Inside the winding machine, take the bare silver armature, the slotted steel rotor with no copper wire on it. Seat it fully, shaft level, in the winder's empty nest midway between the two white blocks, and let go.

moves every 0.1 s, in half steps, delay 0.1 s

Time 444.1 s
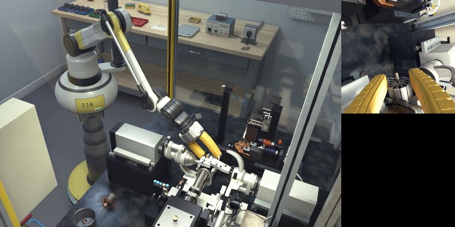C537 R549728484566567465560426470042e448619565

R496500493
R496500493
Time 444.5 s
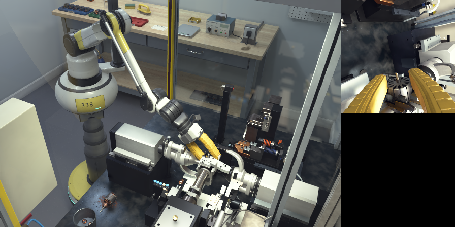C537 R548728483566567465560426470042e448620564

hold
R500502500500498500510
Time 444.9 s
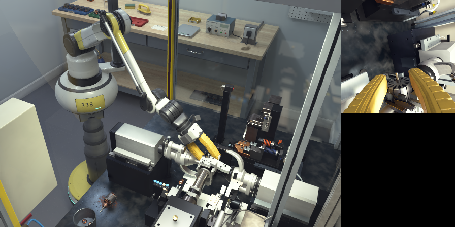C537 R548728482566567465560426471042e448620564

hold
hold
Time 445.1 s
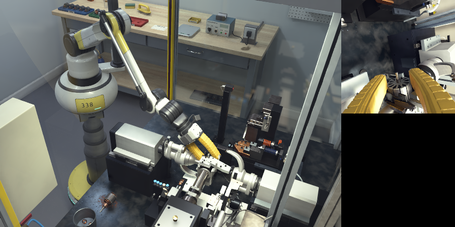C537 R548728482566567465560426471049e448620564

hold
R500500502
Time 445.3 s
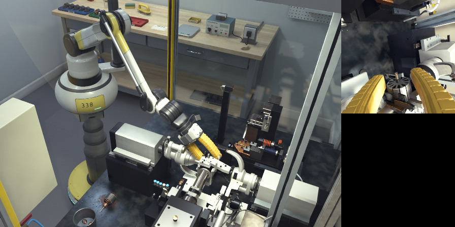C537 R548728482566567465560426470050e448620564

R505500513
R511502524498502502470
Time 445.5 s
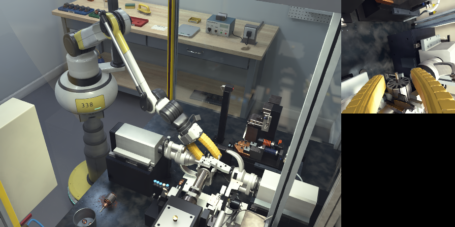C537 R548728483566567465560426470050e448620564

R514510530496508511500
R516516527491514518500
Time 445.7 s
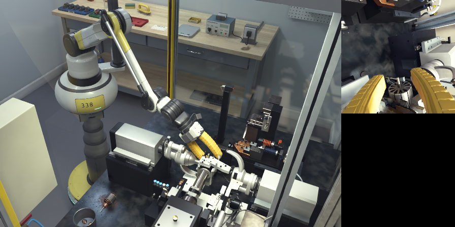C537 R549728485565567464561426470050e448619565

R515518522490516520500
R511516516491516518500
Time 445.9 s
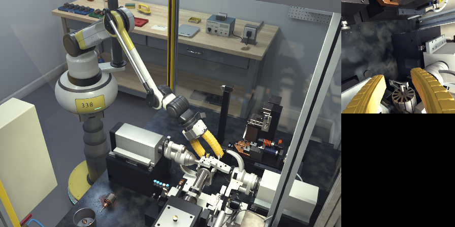C537 R551730488558570459564430469044e451619568

R506510509494510511500
hold
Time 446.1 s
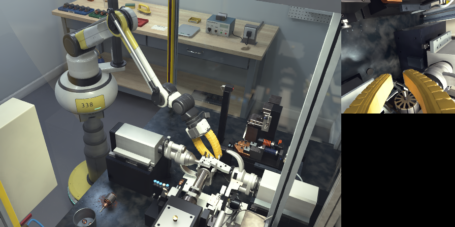C537 R552732489551572454566433468021e454620570

hold
R500500500500500500479
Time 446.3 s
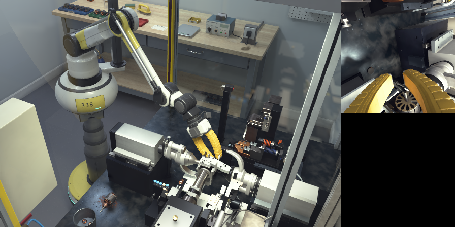C537 R552732490550573453567433468021e455620571

R500500502
hold
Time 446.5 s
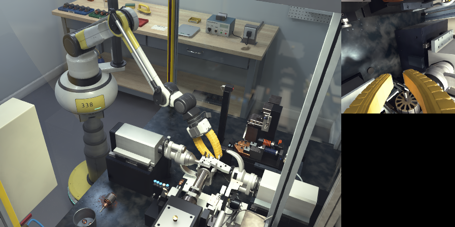C537 R552732490550573453567433468021e455620571

hold
hold
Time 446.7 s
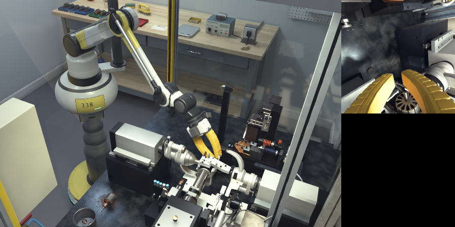C537 R552732490550573453567433468005e455620571

hold
hold
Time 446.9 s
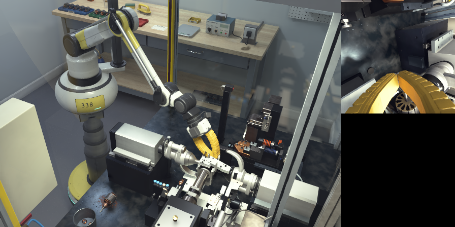C537 R552732490550573453567433468000e455620571

hold
R496500491
R492500481
R489500478
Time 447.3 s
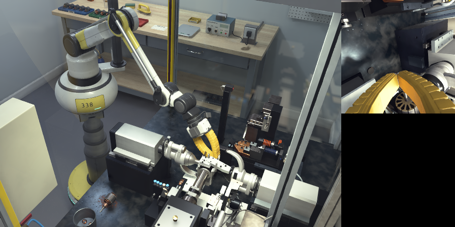C537 R552732489550573453567433468000e454620571

R489500478
R490500480
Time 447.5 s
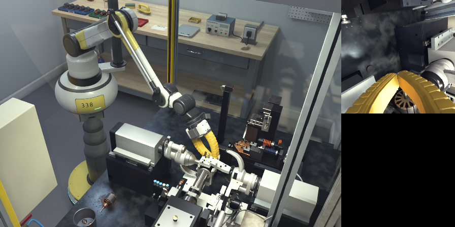C537 R551732487550573453567433468000e454621570

R492500481
R493500485
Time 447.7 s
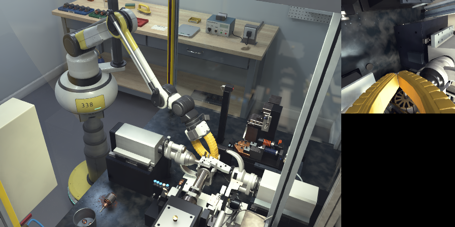C537 R550732485550573453567433468000e453621569

R496500489
R497500495
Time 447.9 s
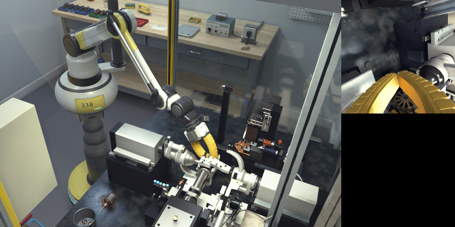C537 R549732483550573453567433468000e453621568

hold
hold
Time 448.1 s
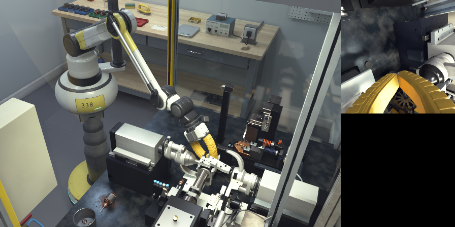C537 R549732483550573453567433468000e453621568

R505500513
R513498532500500502540
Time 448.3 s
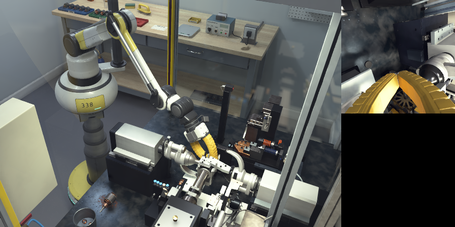C537 R549732483550573453567433468000e453621568

R521492553500500502540
R523484563503500504540
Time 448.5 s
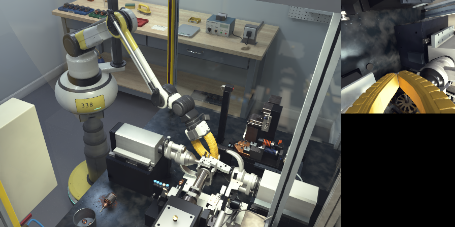C537 R550732487550573454567433468000e453621569

R517466566508498509540
R508450562511496514540
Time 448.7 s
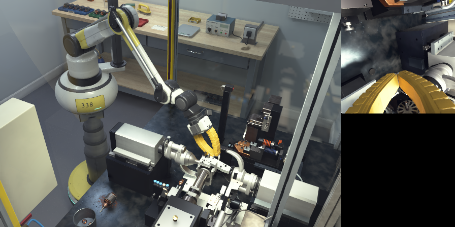C537 R553730494549574454568435467000e454619573

R504452550509496513540
R503466534506498509540
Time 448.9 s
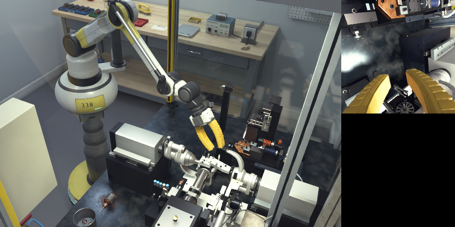C537 R553724500546579458572440466045e454614577

R503484516505500503526
R501496504502500502500
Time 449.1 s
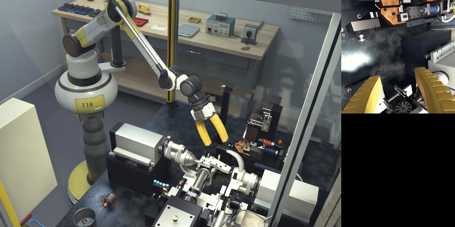C537 R554721503544581460574443465074e453611579

hold
R500500500
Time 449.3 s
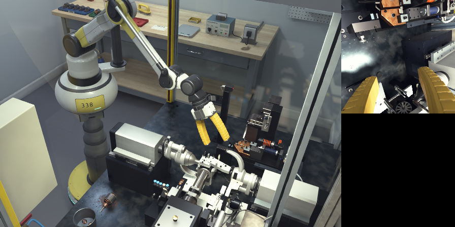C537 R554721503543581460574443465075e452610579

hold
hold
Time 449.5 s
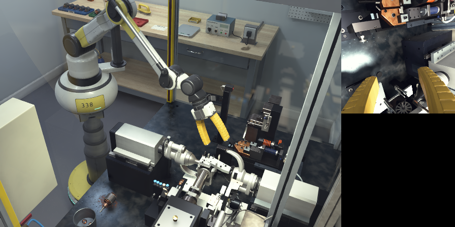C537 R554721503543581460574443465075e452610579

hold
hold
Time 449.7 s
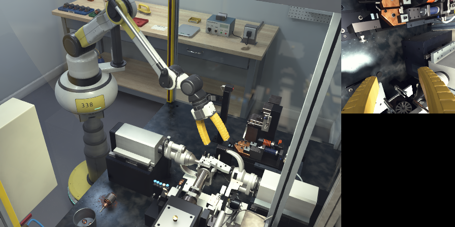C537 R554721503543581460574443465075e452610579

hold
hold
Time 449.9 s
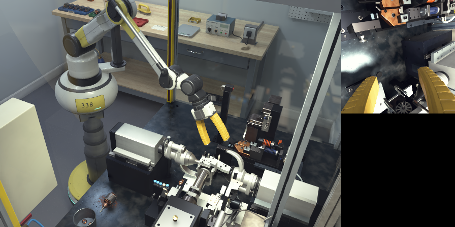C537 R554721503543581460574443465075e452610579

done
